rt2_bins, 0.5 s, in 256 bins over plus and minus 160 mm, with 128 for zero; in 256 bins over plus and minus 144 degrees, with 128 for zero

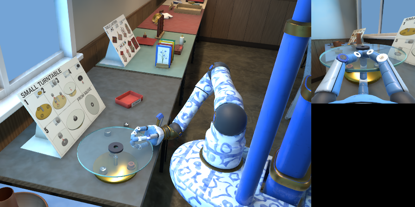R 388 84 96, 31 91 26, 86 -15 -49, 0, tips 0 -6 146, 5 1 144, -10 7 146. Base. Camera -69 815 770, 39 -77 -51, -87 -48 6

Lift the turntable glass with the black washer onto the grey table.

0 140 92 127 128 128 124 173 128 128 128 128 128 127 128 129 128 128 128 128
